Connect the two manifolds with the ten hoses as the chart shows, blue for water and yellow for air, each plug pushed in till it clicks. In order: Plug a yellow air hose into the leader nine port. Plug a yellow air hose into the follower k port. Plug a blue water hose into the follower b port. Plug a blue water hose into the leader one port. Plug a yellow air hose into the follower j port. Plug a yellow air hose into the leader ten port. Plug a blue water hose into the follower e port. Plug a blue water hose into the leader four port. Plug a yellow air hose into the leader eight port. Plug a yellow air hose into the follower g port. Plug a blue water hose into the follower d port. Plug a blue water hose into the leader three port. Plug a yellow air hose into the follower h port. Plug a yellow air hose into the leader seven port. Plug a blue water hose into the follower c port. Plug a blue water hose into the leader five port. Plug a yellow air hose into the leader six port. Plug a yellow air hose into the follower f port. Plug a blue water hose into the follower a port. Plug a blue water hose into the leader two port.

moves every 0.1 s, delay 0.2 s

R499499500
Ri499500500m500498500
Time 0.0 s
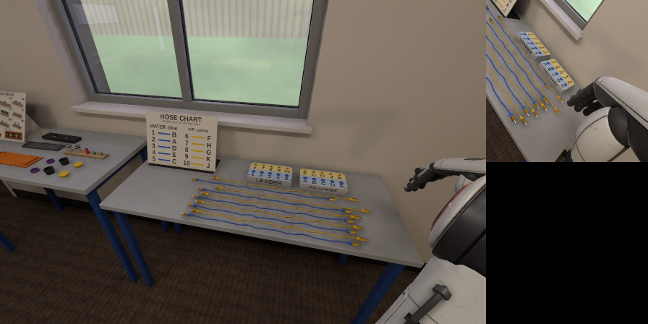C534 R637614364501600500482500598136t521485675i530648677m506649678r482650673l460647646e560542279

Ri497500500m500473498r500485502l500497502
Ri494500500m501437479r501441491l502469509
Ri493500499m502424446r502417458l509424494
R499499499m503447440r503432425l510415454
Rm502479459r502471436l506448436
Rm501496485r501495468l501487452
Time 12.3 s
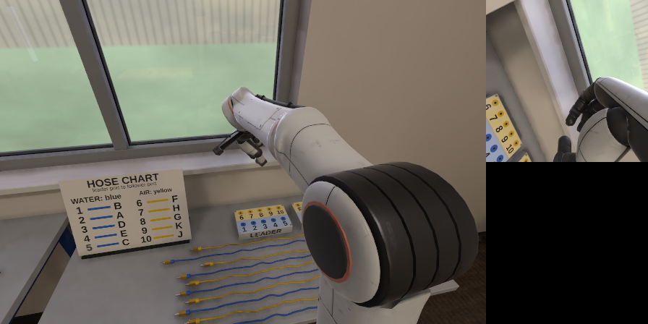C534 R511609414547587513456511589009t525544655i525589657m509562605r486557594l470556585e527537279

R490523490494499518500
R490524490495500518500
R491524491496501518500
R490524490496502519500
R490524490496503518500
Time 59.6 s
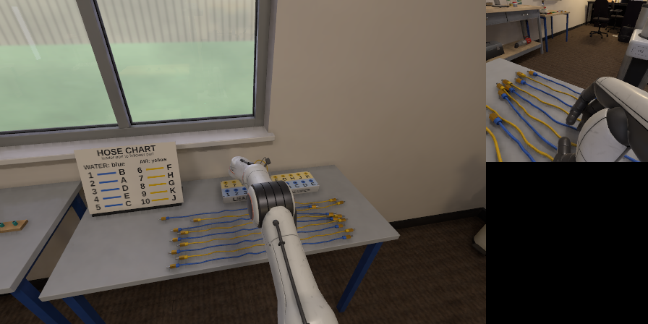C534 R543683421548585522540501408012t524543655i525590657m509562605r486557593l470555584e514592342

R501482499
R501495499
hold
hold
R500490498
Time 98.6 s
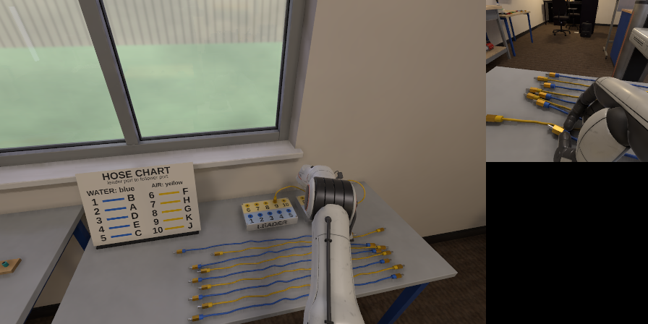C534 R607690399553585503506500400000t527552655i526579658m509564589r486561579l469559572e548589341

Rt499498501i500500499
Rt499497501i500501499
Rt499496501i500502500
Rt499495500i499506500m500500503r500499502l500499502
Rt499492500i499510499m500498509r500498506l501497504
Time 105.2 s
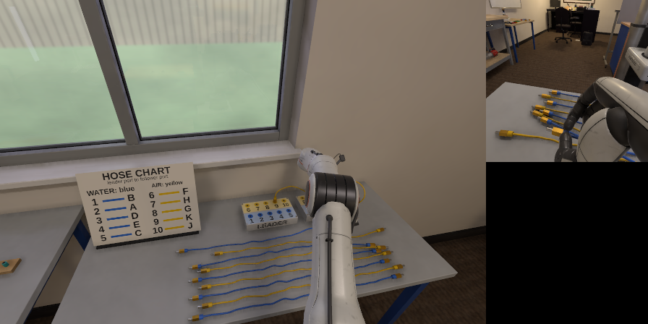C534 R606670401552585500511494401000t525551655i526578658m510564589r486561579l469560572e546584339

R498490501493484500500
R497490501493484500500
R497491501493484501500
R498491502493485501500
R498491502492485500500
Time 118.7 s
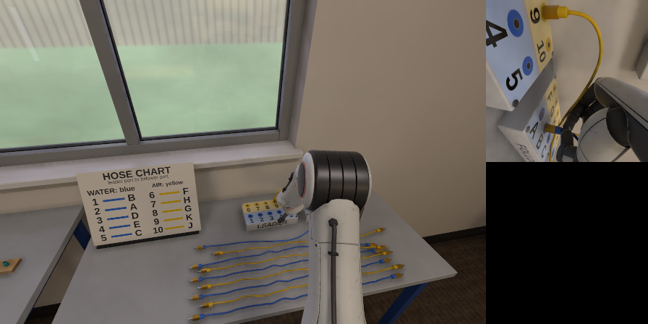C534 R585672432582556514487495599000t524557655i527574656m509564589r486560579l469560572e535558321

R501504499
hold
R500504499
hold
hold
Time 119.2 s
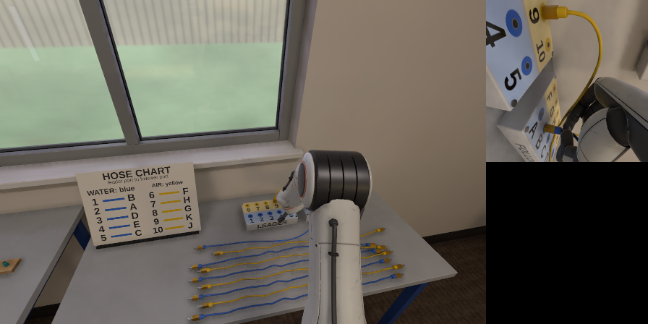C534 R585672432581556513487496599000t524556655i527574657m509564589r486561579l469560572e535557320

hold
R501501498i504481487
R500499498t502513492i502489492m500498504r500499502l501498503
R496496498t501498497i500504497m500499505r500498506l501498505
R491492498t500489500i498514500m500499509r500497512l501497510
R484485497t500487501i498515501m500499507l500498506
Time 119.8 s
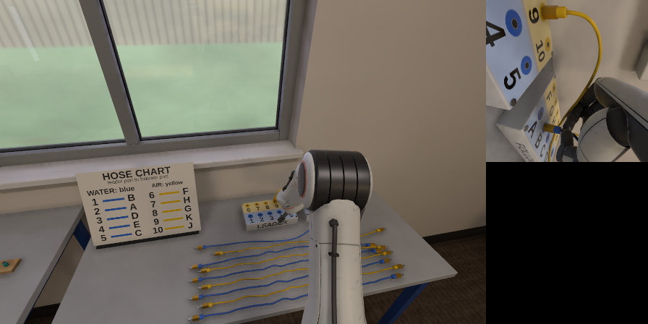C534 R585671431582556513487496599000t524557654i526575656m509563591r486560581l469558574e535557320

R478479496m500500504r500500505
R477478495t500496500i499503500m500500503r500500503l500500503
R477477495499500502500m500500503
R471472492498500507500t500501500i500499500m500499505
R465468488498500512500t500501500m499500503l501500501
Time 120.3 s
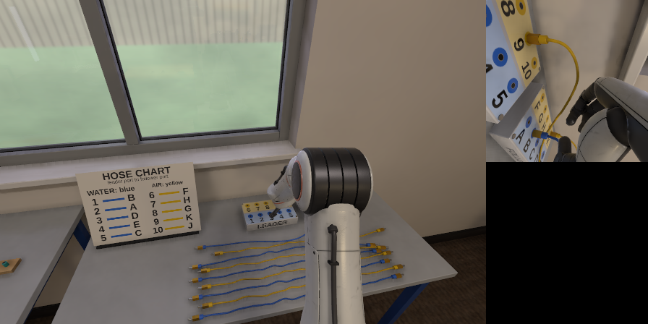C534 R575663430581556514486496599011t524544655i525590656m509562600r486557593l469556583e531553314

R460469484497500516500m499500503
R459475482497500517500
R458482481497500518500
R457488480496500519500m500501501
R457492480496500520500
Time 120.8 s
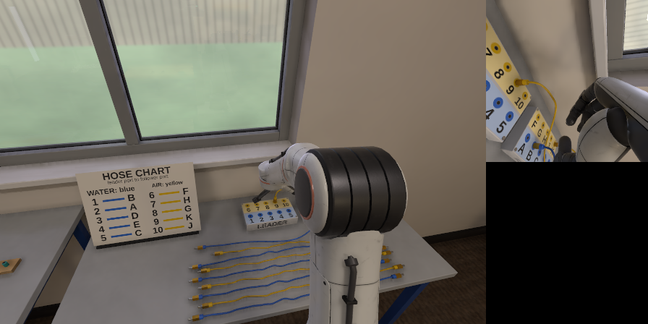C534 R554649422565575512486497599010t524544654i525590657m509561604r486557594l470556584e529543298

R458495480497500520500
R460497480497500519500
R461498481496500519500
R461499481496499520500
R461500481496499520500
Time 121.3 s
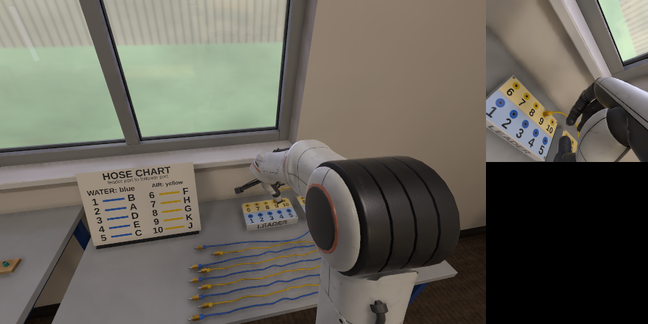C534 R530647411537593507486497599010t524544654i525590657m509562605r486557594l470556584e528538284

R461500481496500520500
R461502482496500520500
R461503482497500520500
R462505482497500519500
R465508483497499517500
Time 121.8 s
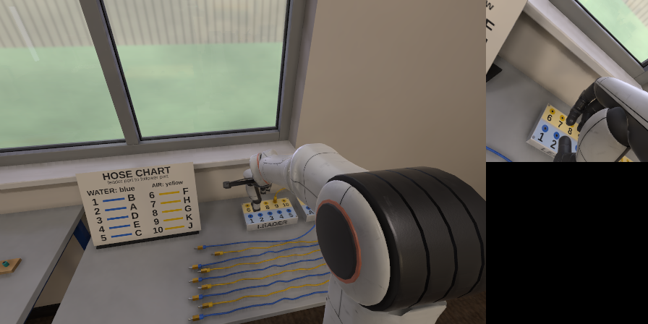C534 R506648401503600502485499599010t524544654i525590657m509562605r486557594l470556584e529537278

R468510484497499516500
R472513486497500515500
R475515488498500513500
R478518489498500512500
R481520490498500511500
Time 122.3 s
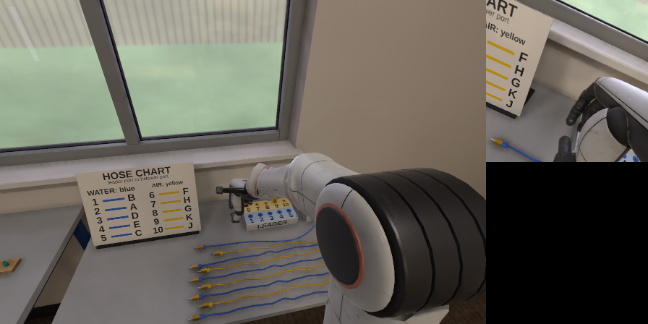C534 R487653392475597496484500599010t524544654i525590657m509562605r486557594l470556584e529537277

R484522492498500511500
R485523492498500511500
R485528492499501511500
R484532493499501511500
R486532494499500509500
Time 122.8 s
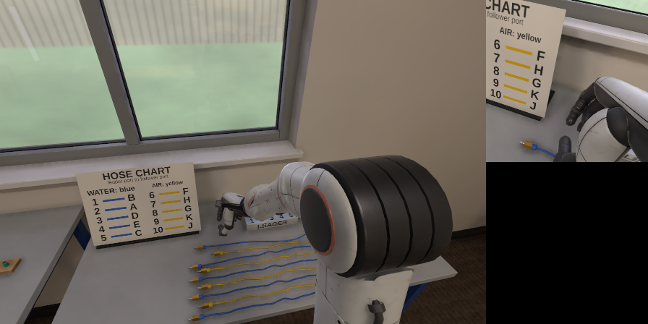C534 R476664387459591493483500599010t524544654i525590657m509562605r486557594l470556584e527538285

R488527496
R493517497500501502500
R497508498
hold
hold
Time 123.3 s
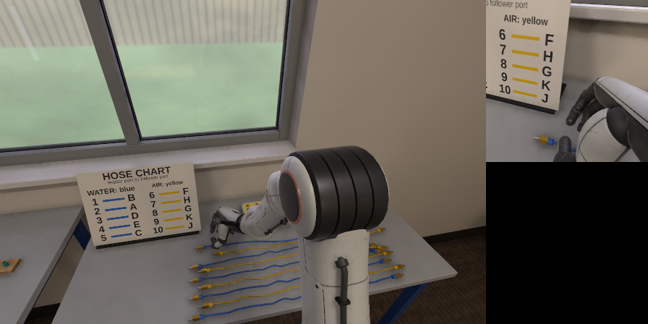C534 R468678384449585491484500599010t524544654i525590657m509562605r486557594l470556584e524543298

R500500499
R495507498500498501500
R489515497500496501500
R487519497500496500500
R488518497500496500500
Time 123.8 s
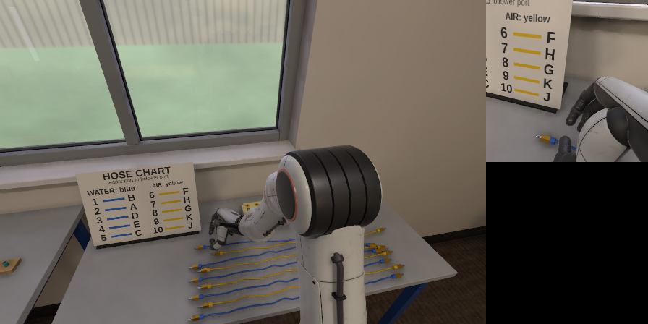C534 R466681384448585490482500598010t524544654i525590657m509562605r486557594l470556584e523544300

R490515497
R492512498
R495510498
R498508498
R500504499
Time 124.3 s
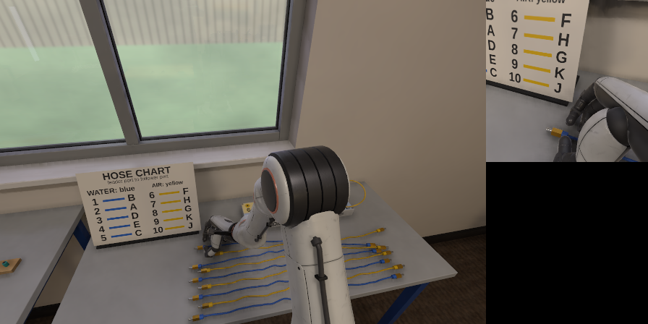C534 R460690383448585488477500597010t524544654i525590657m509562605r486557594l470556584e519549308

hold
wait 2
Rt500504500i500495500
hold
Rt500504500i501494500
Rt500503500i501494499
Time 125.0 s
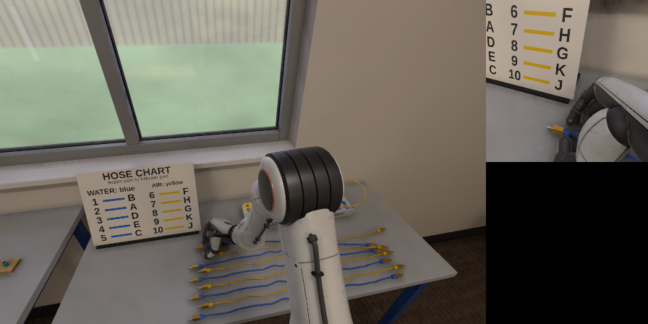C534 R460692383448585488478500597009t524545654i525589657m509562605r486557594l470556584e518551310

Ri501494499
Rt500502500i500495500
Rt500503500i500495500
Rt500504500i500495500
Rt500504500i500498500
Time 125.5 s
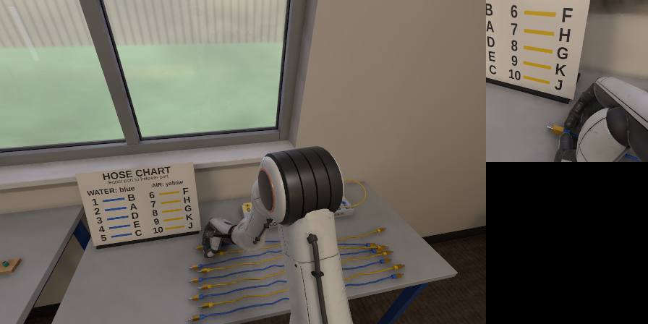C534 R460692383448585488478500597000t524550655i526580657m509562605r486557594l470556584e518551310

Rt501507497i501493496m500500499r500500499l500500499
Rt502514492i503485491m500500495r500500496l500500496
Rt504520488i505479486l501500496
R500498499m500500495r500500496l501501496
R500495499t503518490i504482489m500500496r500500496l501501497
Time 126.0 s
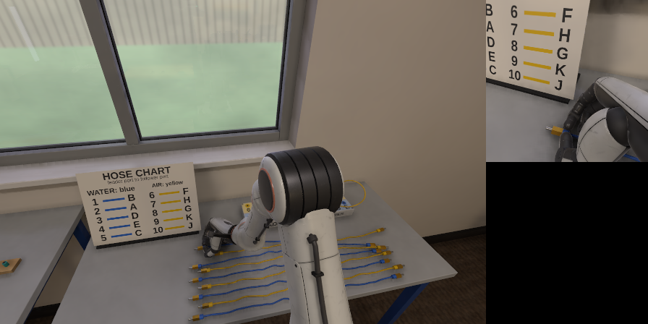C534 R460691383448585488478500597000t524552655i526579658m509562604r486557593l470556583e518551309

R501491499t502514493i503486492m500500496r500500496l501501497
R501489500t501511495i502489494m500500496r500501496l500501497
R501485500m500500496r499501496l500501497
R500482499m500500496r499501496l500501497
R500480499m500500496r499501496l500501497
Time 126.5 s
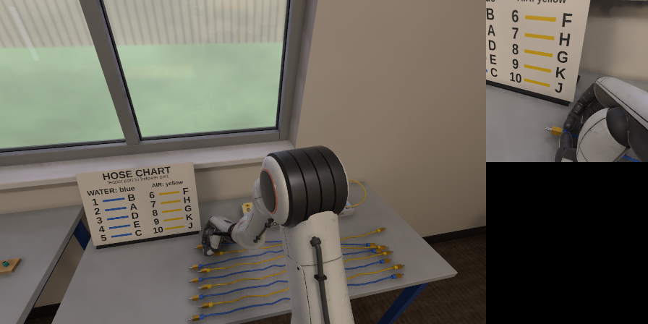C534 R460689383448585488478500597000t524552655i526579658m509562596r486557585l470557577e519549307

R500480500t502513493i503487492m500501497
R501485500t502515492i503485491m500502498r500502498
R501492499t503517491i504483490m500502498
R501498499r500502499l500501499
Rt502514493i503485492r499502499
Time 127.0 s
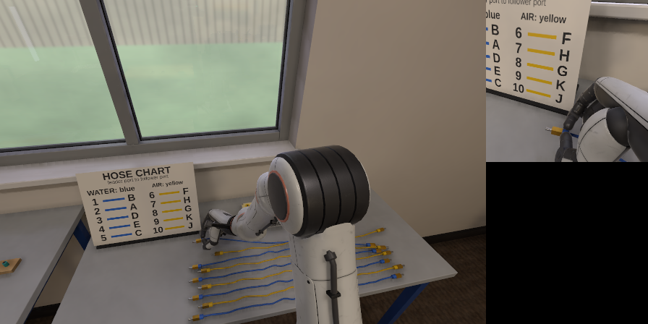C534 R460680383448585488478500598000t524552655i526579658m509563590r486559581l469559573e521545300

Rt501511494i502489494m500500499r499502499
hold
R501497500
R502487501m500500501
R504476502501498500500
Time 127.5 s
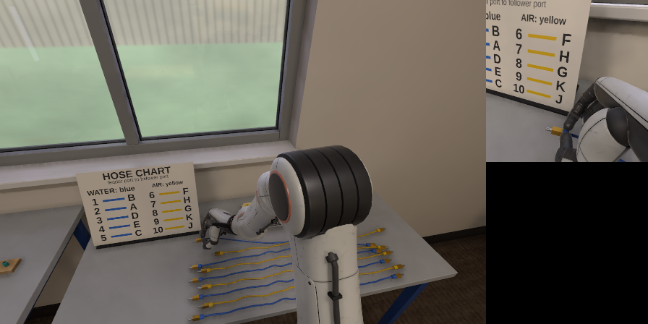C534 R460679383448585488478500597000t524552655i526579658m509564588r485561579l469560572e521545300

R508471505501494498500t502512494i503488493
R510473508500491496500t502514493i503486492
R512476510499491494500t502516491i503484490
R513479510499491491500t503518490i503482489
R514483510499491489500t503520489i504480488
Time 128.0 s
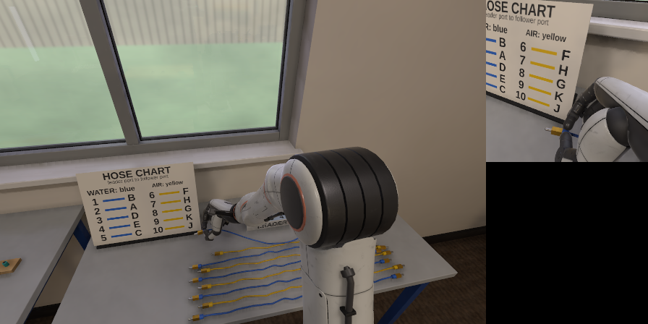C534 R463668385452586485470500596000t524552655i527579658m509564589r485561579l469560572e524542294

R514486510499491487500t503522488i505478486
R515488511499492484500
R514490511500494483500
R513491511501495482500
R513493509502496482500
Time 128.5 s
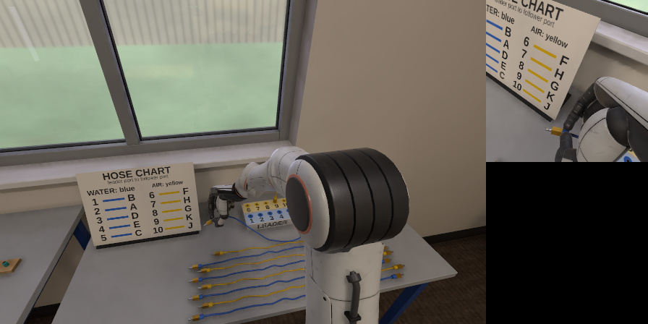C534 R471660390475594478457509590000t524552655i526579658m509564589r485561579l469560572e525541293

R512494509503497482500
R512495509503497482500
R511496508504497482500
R511496507506498482500
R511496507507499482500
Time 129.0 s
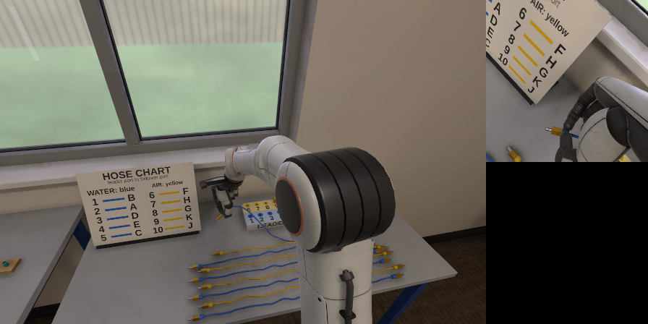C534 R480657397507598481456520588000t524552655i526579658m509564589r485561579l469560572e522542293

R511496507507499482500
R511497507508499483500
R511497508509498483500
R512497507510498484500
R513497507511498484500
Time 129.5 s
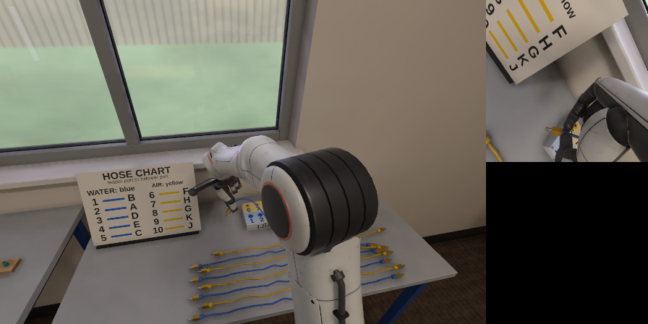C534 R488654402538592493462522590000t524552655i526579658m509564589r485561579l469560572e518542293

R513497507511497485500
R513498507512497485500
R515498508513496486500
R516498509513495487500
R519499511513495488500
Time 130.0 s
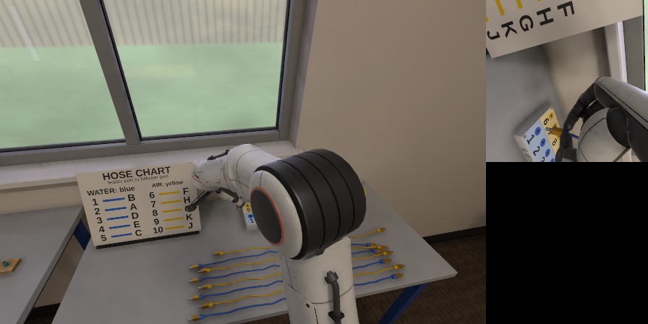C534 R496652408561578512464513593000t524552655i526579658m509564589r485561579l469560572e515543293

R520502511513495490500
R516509509509496493500
R510516505505497496500
R505512501
R502504499
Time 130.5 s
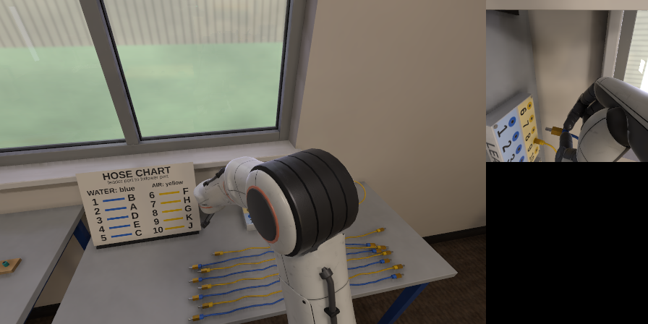C534 R505650415572562532459500591000t524552655i526579658m509564589r485561579l469560572e514544295

hold
Rt503518490i504482488m500500499
Rt502514492i503486491m500500498r500501498l500500499
Rt502511494i503489493
R502500499m499500500r500500499
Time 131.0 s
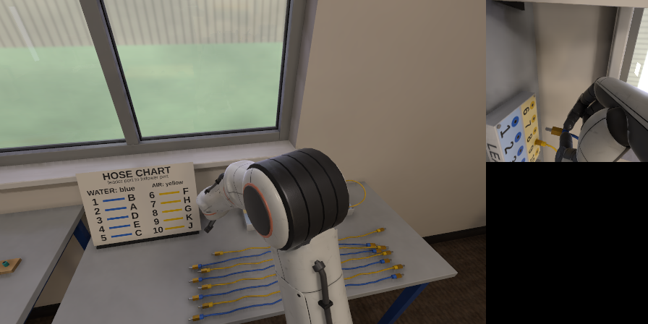C534 R507654417573559535457499590000t524552655i526579658m509564589r485561579l469560572e513545297

Ri502489494m500500501r500500501l501500501
hold
hold
Ri501488493l501499500
Rt501512494
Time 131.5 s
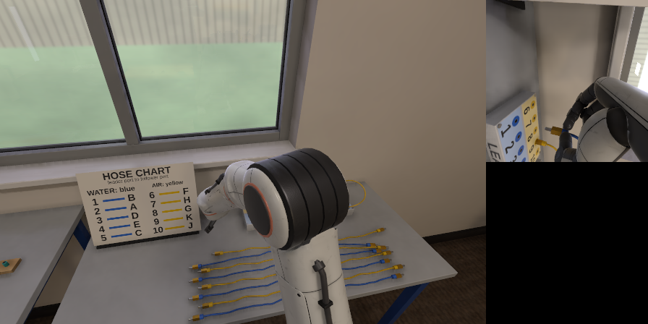C534 R507655417573559535457499590000t525552655i527578658m509564588r486562579l468560572e513545297

Ri503487493m500500501
Rt502513493
R501505499501500499500i503487492
R501515498502500499500t502514493i502486492
R501522498502500499500t502515492i502485491
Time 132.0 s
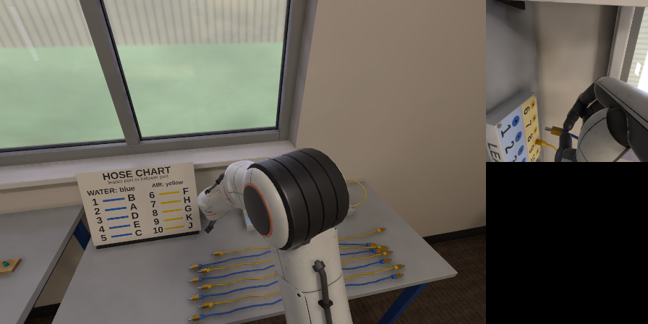C534 R507655417573559535457499590000t525552655i527578658m509564589r486562579l469559572e513545297

R501523498502500499500t502516491i502484490
R500523499502500499500t502519490i502482488
R500523499t502520489i501481487
R501518499t502521489i502480487
R501511499t503522488i505479486
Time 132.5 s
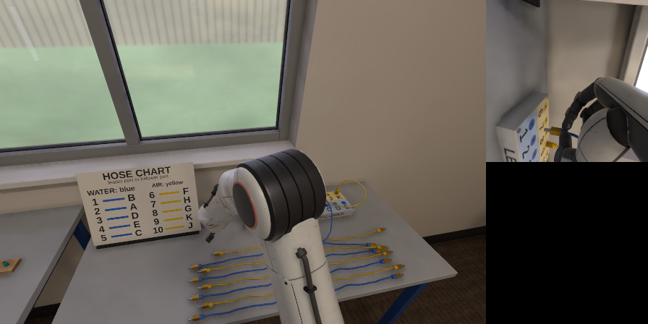C534 R507666417574556537457497590000t525552655i528578658m509564589r486562579l469559572e509549303

R501506499
R501505499
R501504499
R501501499
hold
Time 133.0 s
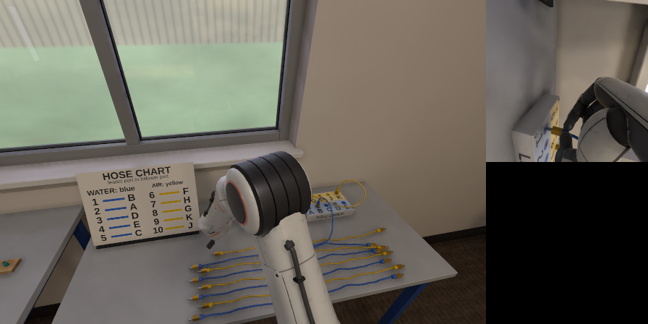C534 R507672416574556537457496590000t524552655i526578658m509564589r486562579l469559572e507552307

hold
R501503499501500499500
R500506498502499498500
R500508497502499498500
R501509497502500499500
